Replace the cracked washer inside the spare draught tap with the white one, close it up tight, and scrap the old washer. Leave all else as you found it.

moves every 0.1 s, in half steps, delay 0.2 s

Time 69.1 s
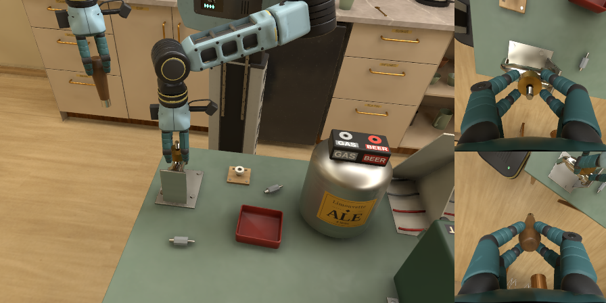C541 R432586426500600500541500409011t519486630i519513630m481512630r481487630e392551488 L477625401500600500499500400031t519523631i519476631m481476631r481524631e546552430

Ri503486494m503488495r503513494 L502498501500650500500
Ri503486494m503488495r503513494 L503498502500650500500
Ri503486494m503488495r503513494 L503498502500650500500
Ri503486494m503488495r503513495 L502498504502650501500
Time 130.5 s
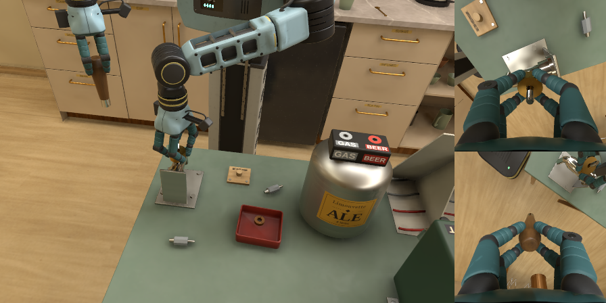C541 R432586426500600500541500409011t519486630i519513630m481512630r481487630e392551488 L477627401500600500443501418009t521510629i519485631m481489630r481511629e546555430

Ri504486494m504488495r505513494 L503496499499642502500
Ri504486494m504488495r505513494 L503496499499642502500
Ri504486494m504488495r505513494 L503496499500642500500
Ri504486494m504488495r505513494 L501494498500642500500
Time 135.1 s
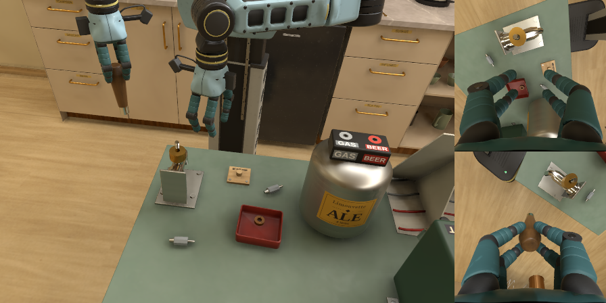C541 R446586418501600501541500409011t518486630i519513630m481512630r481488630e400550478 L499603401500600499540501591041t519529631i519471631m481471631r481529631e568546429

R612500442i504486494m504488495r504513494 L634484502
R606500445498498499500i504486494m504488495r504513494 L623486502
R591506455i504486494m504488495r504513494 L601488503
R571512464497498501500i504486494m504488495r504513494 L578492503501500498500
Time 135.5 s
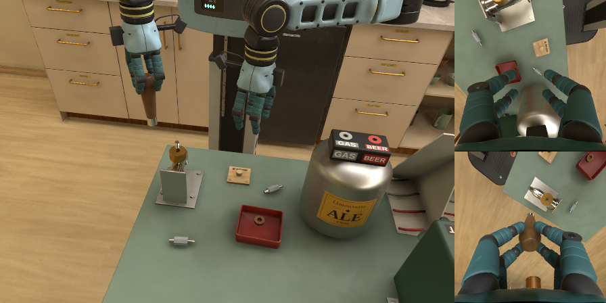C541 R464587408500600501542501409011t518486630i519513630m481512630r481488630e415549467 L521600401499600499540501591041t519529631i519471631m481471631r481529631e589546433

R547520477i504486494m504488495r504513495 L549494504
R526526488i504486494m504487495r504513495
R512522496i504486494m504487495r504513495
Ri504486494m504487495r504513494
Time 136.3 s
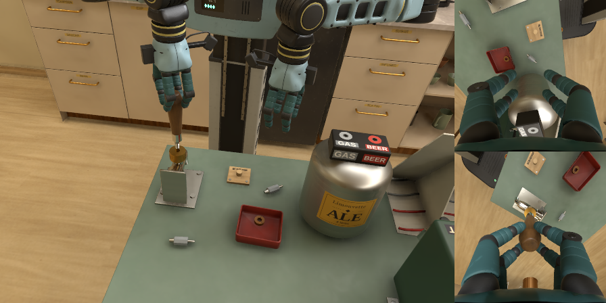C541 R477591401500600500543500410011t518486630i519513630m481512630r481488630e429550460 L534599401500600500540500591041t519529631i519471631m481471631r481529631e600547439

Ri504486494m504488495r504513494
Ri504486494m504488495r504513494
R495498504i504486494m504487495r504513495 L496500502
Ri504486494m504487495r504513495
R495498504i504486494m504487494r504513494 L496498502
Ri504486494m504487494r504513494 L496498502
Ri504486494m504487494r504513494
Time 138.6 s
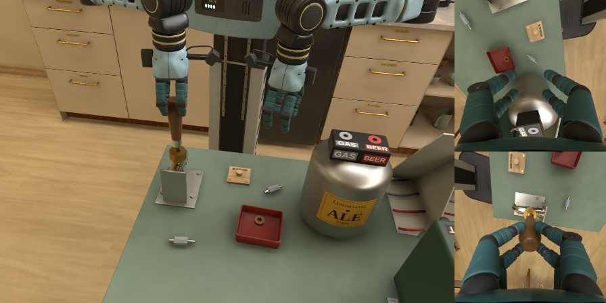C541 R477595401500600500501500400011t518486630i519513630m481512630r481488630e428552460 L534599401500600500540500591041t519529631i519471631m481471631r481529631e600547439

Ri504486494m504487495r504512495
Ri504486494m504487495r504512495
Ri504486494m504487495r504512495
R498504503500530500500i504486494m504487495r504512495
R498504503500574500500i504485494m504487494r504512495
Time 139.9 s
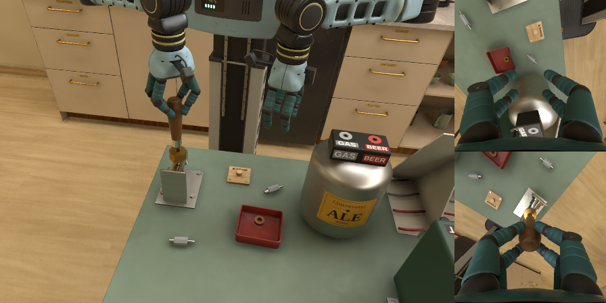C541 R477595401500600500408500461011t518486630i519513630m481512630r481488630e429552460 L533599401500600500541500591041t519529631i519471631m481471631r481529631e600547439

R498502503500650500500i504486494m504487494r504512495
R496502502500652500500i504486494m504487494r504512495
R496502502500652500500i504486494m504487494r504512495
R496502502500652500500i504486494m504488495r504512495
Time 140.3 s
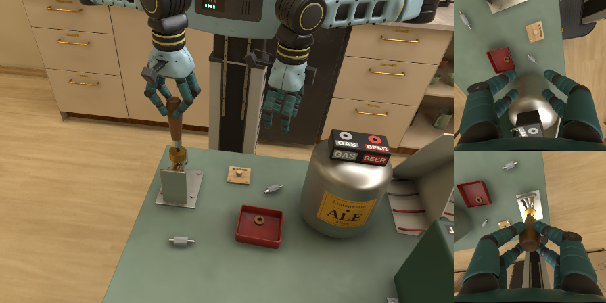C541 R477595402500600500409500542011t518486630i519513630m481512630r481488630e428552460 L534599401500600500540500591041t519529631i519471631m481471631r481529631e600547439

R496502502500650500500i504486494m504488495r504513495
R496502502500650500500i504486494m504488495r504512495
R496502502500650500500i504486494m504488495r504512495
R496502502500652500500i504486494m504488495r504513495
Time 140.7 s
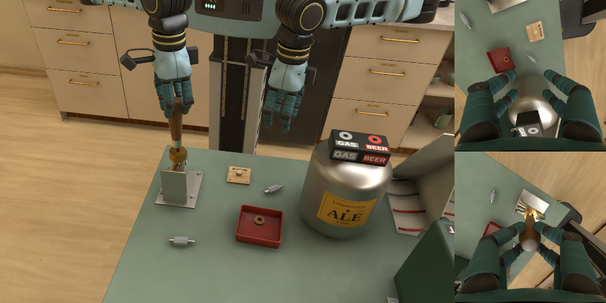C541 R477595402500600500471500596011t518486630i519513630m481512630r481488630e428552460 L534599401500600500540500591041t519529631i519471631m481471631r481529631e600547439

R496502502501652498500i504486494m504487495r504513495
R496502502501652498500i504486494m504487495r504512495
R496502502501652498500t499507498i504486494m504487494r504512495
R495502504502652501500i504486494m504487494r504512495
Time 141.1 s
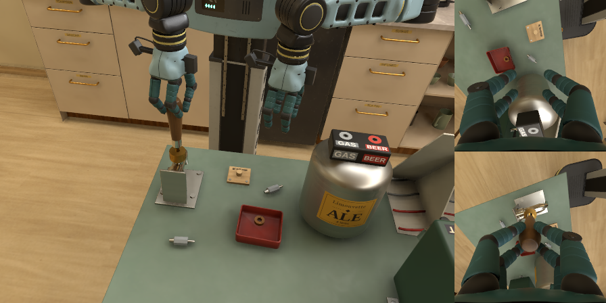C541 R477595401500600499551500586011t518486630i519513630m481512630r481488630e428552460 L534599401500600500540500591041t519529631i519471631m481471631r481529631e600547439

R495502504502650501500i504486494m504487494r504512495
R495502504500650500500i503486494m503488494r503512495
R495502504500628500500t500504499i502493498m502494498r502506498
R495502504501592498500t500499500i500501500m500501500r500499500
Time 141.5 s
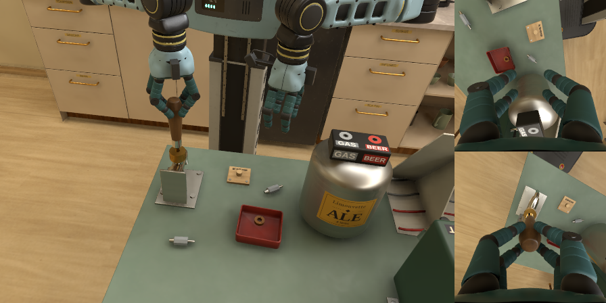C541 R477595401500600500598500519011t518486630i519513630m481512630r481488630e428551460 L534599401500600500540500591041t519529631i519471631m481471631r481529631e600547439

R496502502501554498500t500497500i500502500m500502500r500497500
R498502503t500495500i500504500m500504500r500495500
Rt500493500i500506500m500508500r500492500
Ri500507500m500509500r500491500
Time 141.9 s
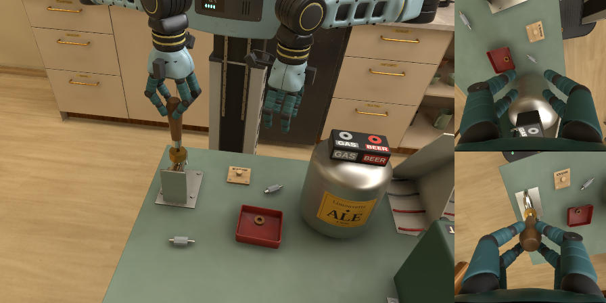C541 R477596401500600500592500462014t519484630i519515630m481514630r481486630e428551460 L533599401500600500541500591041t519529631i519471631m481471631r481529631e600547439

Rt500497501i500507501r500494501
Ri500503501m500503501r500498501
hold
hold
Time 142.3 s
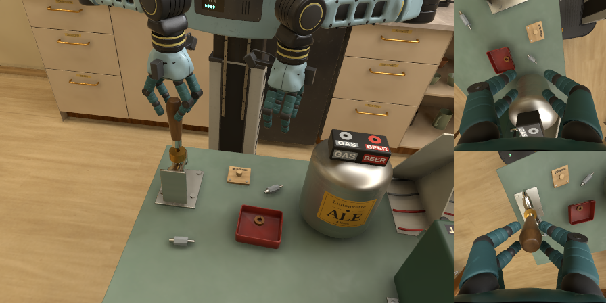C541 R477596401500600500591500458028t519478630i519522631m481522631r481478631e428552460 L533599401500600500541500591041t519529631i519471631m481471631r481529631e600547439

R498498503500472500500m500499500
R498498503500428500500
R498500503500390500500
R498500503500368500500
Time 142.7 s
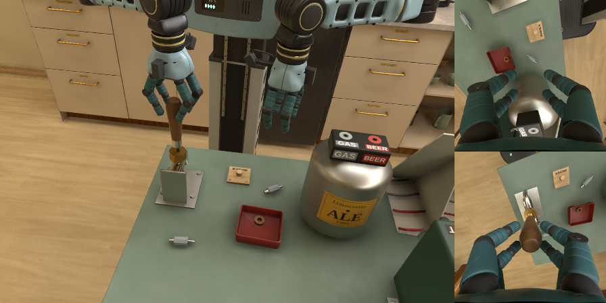C541 R477596401500600500594500465029t519478631i519523631m481523631r481478631e428552460 L533599401500600500540500591041t519529631i519471631m481471631r481529631e600547439

R498500503498360499500
R499498502498356499500
R499498502497354501500
R499498502499354502500
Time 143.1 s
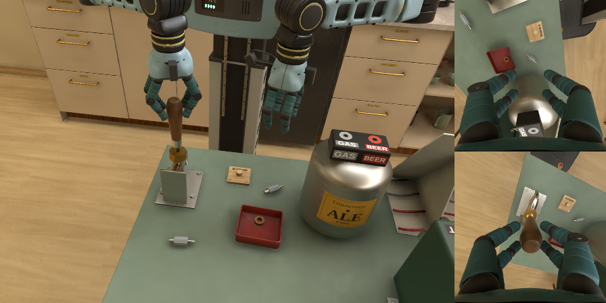C541 R477596401501600500594499535029t519478631i519523631m481523631r481478631e428552460 L533599401500600500540500591041t519529631i519471631m481471631r481529631e600547439

R500500504499354502500
R500500504500354500500
R500500504500354500500
R498498503500356500500
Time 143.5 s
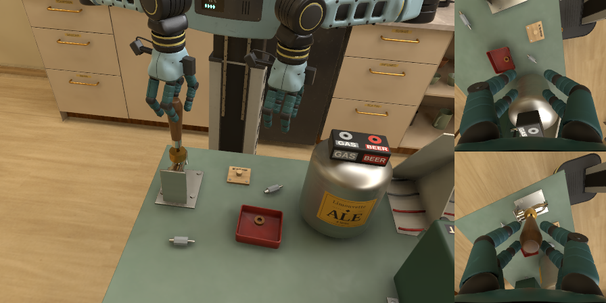C541 R477596401500600500539500592029t519478631i519523631m481523631r481478631e428551460 L533599401500600500540500591041t519529631i519471631m481471631r481529631e600547439

R498498503498356499500
R498498503498356499500
R498498503498354499500
R498500503500354500500
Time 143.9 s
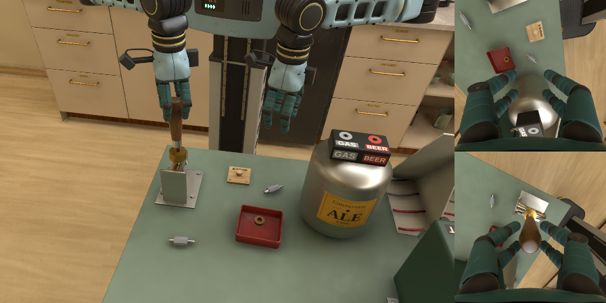C541 R477596401500600500461500592029t519478631i519523631m481523631r481478631e429551460 L533599401500600500541500591041t519529631i519471631m481471631r481529631e600547439

R499500502500354500500
R499500502500354500500
R498498503498354499500
R498498503498356499500
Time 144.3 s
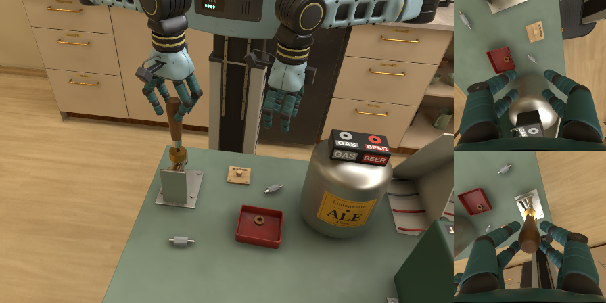C541 R477596401500600501406500535029t519478631i519523631m481523631r481478631e428552460 L533599401500600500540500591041t519529631i519471631m481471631r481529631e600547439

R498498503498356499500
R498498503498356499500
R500500504500354500500
R501500503500354500500
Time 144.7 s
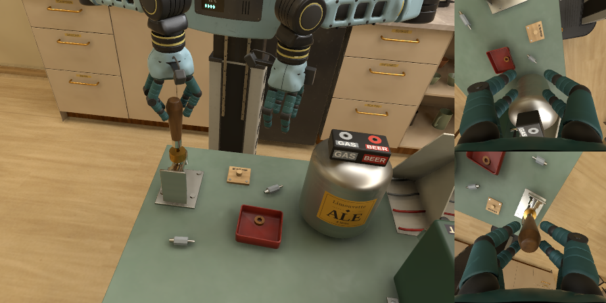C541 R477596401500600500410500456029t519478631i519523631m481523631r481478631e428552460 L533599401500600500541500591041t519529631i519471631m481471631r481529631e600547439

R499500502500354500500
R499498502500356500500t500501500i500498500m500498500r500502500
R498496503500380500500t500505500i500494500m500495500r500506500
R500494504500420500500m500495500
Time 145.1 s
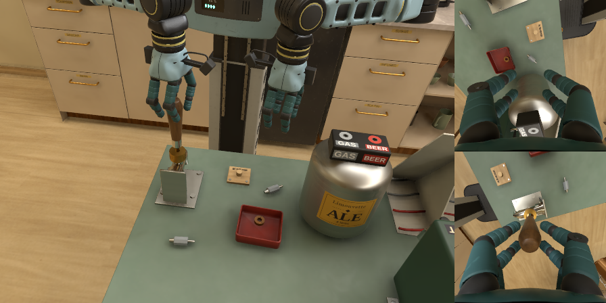C541 R477596401500600500470500405029t519478631i519523631m481523631r481478631e428552460 L533599401500600500540500591041t519529631i519471631m481471631r481529631e600547439

R501494503500458500500t500505500i500494500m500495500r500506500
Rt500505500i500494500m500495500r500506500
Rt500505500i500494500m500495500r500506500
Rt500501500i500499500m500495500r500501500
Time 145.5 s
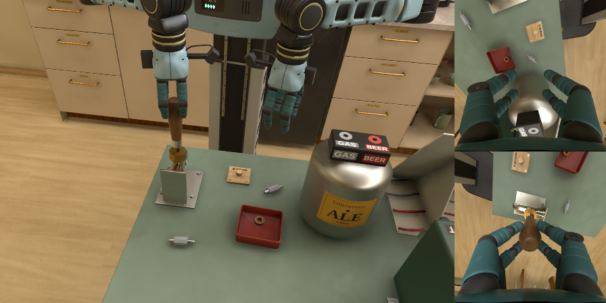C541 R477595401500600500514500401017t519483631i519517631m481517631r481484631e429551460 L533599401500600500541500591041t519529631i519471631m481471631r481529631e600547439

R498498503t500502499i500496498m500496499r500505498
Rt500506497i500489495m500491496r500512495
R498498503498510499500t500511495i500484493m500486493r500518492
R498498503498548499500t500511496i500483493m500485493r500518492
R498496503500592500500
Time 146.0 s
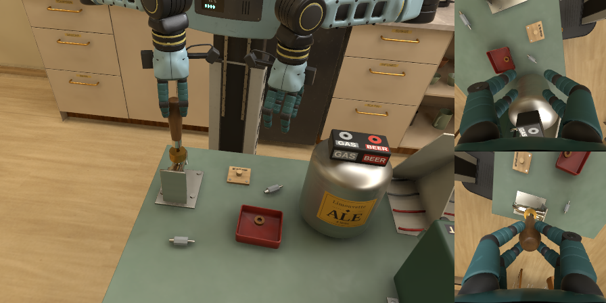C541 R477595401500600500515500401012t519486631i519514631m481514631r481486631e429551460 L533599401500600500540500591041t519529631i519471631m481471631r481529631e600547439

R498496503500624500500r500516493
R499496502500638500500
R499496502500644500500
R499496502500646500500
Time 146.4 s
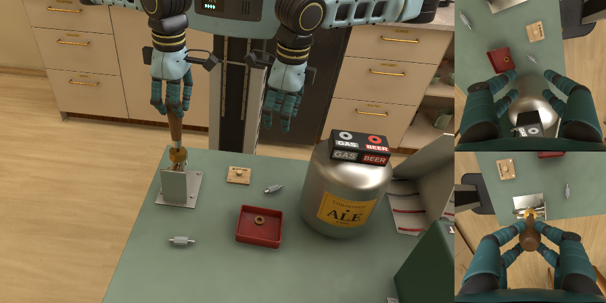C541 R477595401500600500467500406010t519487630i519513631m481513630r481487631e429551460 L533599401500600500540500591041t519529631i519471631m481471631r481529631e600547439

R499496502500646500500
R499496502500646500500
R499496502500646500500
R499496502500644500500
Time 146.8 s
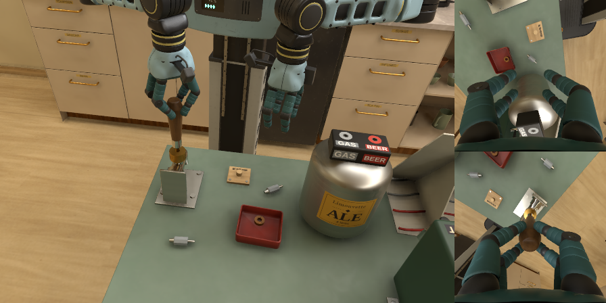C541 R477595401500600500409500459010t519487630i519513631m481513630r481487631e429551460 L533599401500600500541500591041t519529631i519471631m481471631r481529631e600547439

R499496502500644500500
R499496502500646500500
R499496502500646500500
R499496502500646500500
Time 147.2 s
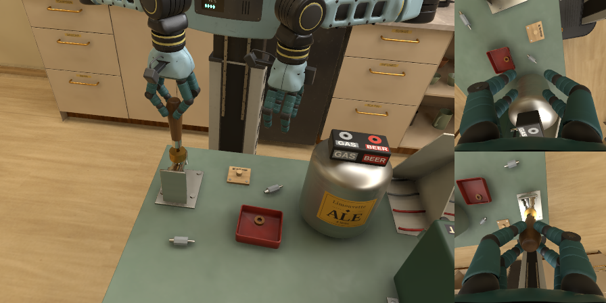C541 R477596401501600500407500537009t519487630i519513631m481513630r481487631e429551460 L533599401500600500540500591041t519529631i519471631m481471631r481529631e600547439

R499496502500646500500
R499496502500646500500
R499496502500646500500
R499494502500646500500
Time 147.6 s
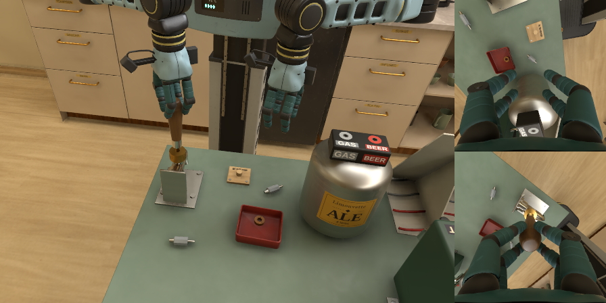C541 R477596401501600500463500593009t519487630i519513631m481513630r481487631e428551460 L533599401500600500541500591041t519529631i519471631m481471631r481529631e600547439

R498494503500646500500
R498494503500646500500
R498494503500644500500
R498494503500644500500
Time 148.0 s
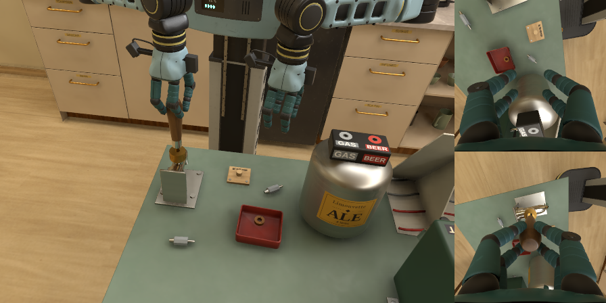C541 R477596401500600500542500591009t519487630i519513631m481513630r481488631e428551460 L533599401500600500540500591041t519529631i519471631m481471631r481529631e600547439

R498494503500646500500
R498494503500646500500
R498494503498646499500
R498494503498636499500t499506498i501489496m501490496r501511496
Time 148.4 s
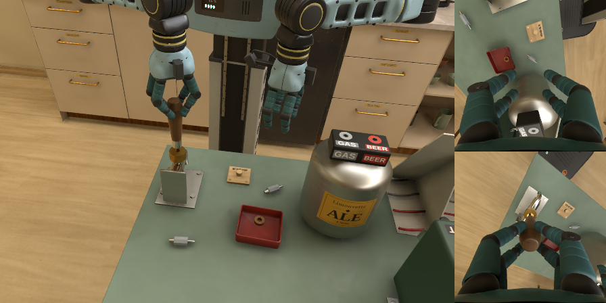C541 R477596401500600500595500532010t519487630i519513631m481513630r481488631e428551460 L533599401500600500540500591041t519529631i519471631m481471631r481529631e600547439

R498496503498600499500t500502499i500497499m500497499r500503499
R498496503501560498500t500499500i500501500m500501500r500499500
R499498502501528498500t500497500i500503500m500503500r500497500
Rt500495500i500505500m500505500r500494500
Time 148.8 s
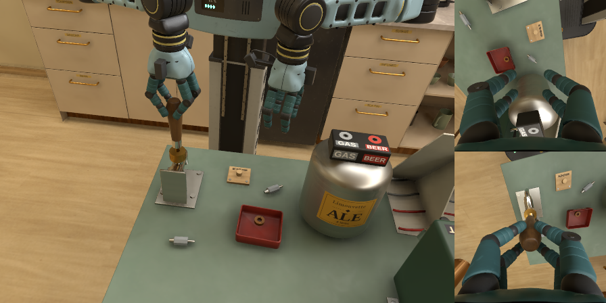C541 R477596401500600500594500465011t519486631i519514631m481514631r481487631e428550460 L533599401500600500540500591041t519529631i519471631m481471631r481529631e600547439

Rt499491500i500508499m500509500r500491499
Rt499491500i500508499m500507500r500491499
Rt499496500i500504500m500504500r500495500
Rr500499500
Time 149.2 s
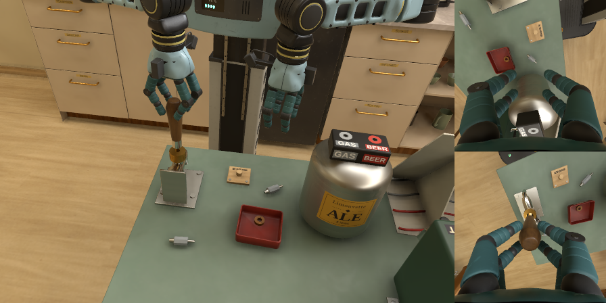C541 R477595401500600500591500458025t519479631i519520631m481520631r481480631e429550460 L533599401500600500541500591041t519529631i519471631m481471631r481529631e600547439

R498498503500472500500
R498498503499428502500
R498498503499390502500
R500498504498368499500
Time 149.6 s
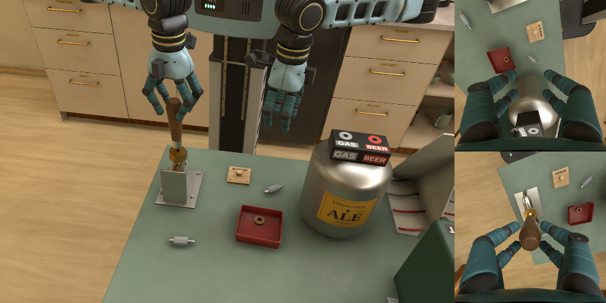C541 R477595401500600500594500465030t518477631i519523631m481523631r481477631e429550460 L533599401500600500541500591041t519529631i519471631m481471631r481529631e600547439

R500500504500360500500
R498500503500356500500
R498500503500356500500
R498498503500354500500
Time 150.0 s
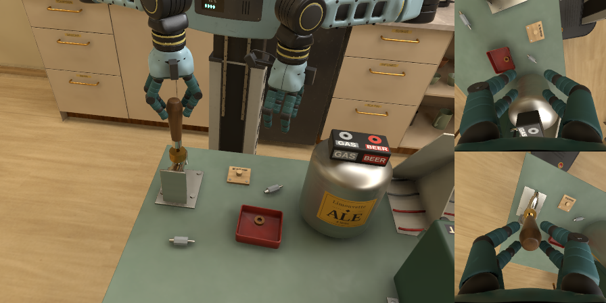C541 R477595401500600500594500535030t518477631i519523631m481523631r481477631e428550460 L533599401500600500541500591041t519529631i519471631m481471631r481529631e600547439

R500498504498354499500
R500498504498354499500
R499498502498356499500
R499498502499356502500
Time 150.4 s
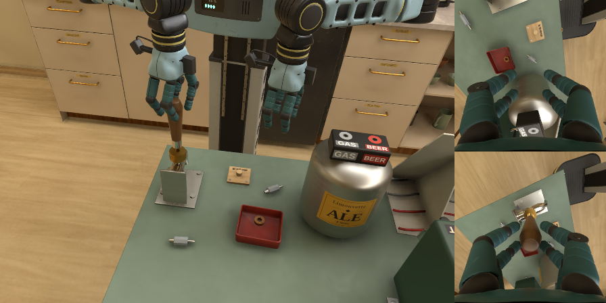C541 R477595401500600500539500592030t518477631i519523631m481523631r481477631e429551460 L533599401500600500540500591041t519529631i519471631m481471631r481529631e600547439

R499500502499356502500
R498500503499354502500
R498500503500354500500
R498498503498354499500
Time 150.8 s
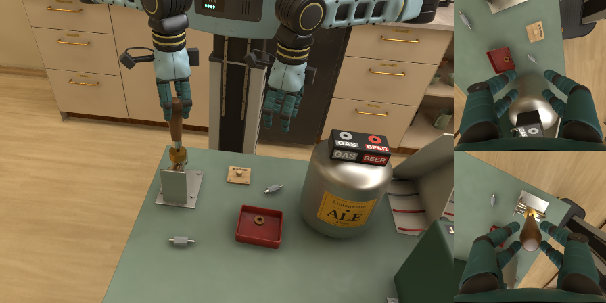C541 R477595401500600500461500592030t518477631i519523631m481523631r481477631e429551460 L533599401500600500540500591041t519529631i519471631m481471631r481529631e600547439

R498498503498356499500
R498498503498356499500
R498500503500356500500
R498500503500354500500
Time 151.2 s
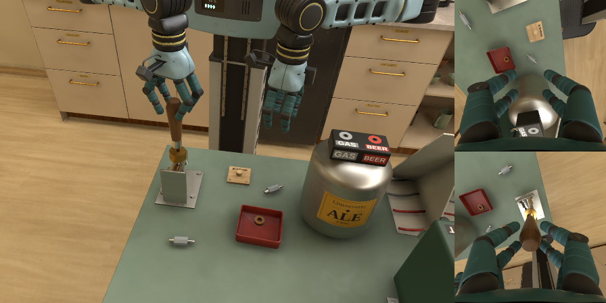C541 R477595401500600500406500535030t518477631i519523631m481523631r481477631e428551460 L533599401500600500541500591041t519529631i519471631m481471631r481529631e600547439

R500500504500354500500
R500498504500354500500
R498498503500354500500
R499498502500356500500
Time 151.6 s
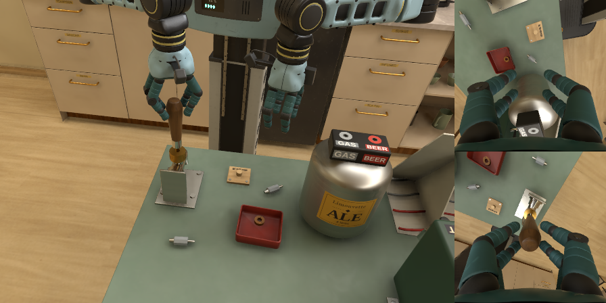C541 R477596401500600500410500457030t518477631i519523631m481523631r481477631e428551460 L533599401500600500540500591041t519529631i519471631m481471631r481529631e600547439

R499498502500356500500
R499500502498356499500i500499500m500499500
R498500503498380499500t500504500i500495500m500495500r500505500
R498500503500420500500
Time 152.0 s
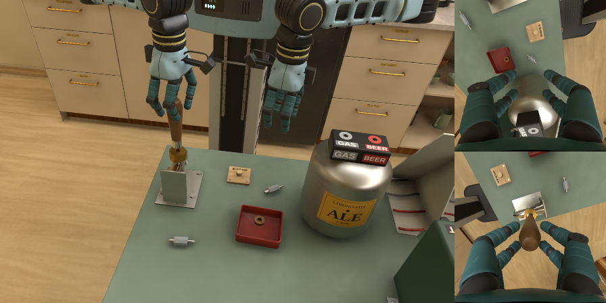C541 R477595401500600500469500405030t518477631i519523631m481523631r481477631e429551460 L533599401500600500540500591041t519529631i519471631m481471631r481529631e600547439

R500498504500458500500t500504500i500495500m500495500
Rt500504500i500495500m500495500r500505500
Rt500504500i500495500m500495500
Rt500504500i500495500m500495500r500504500
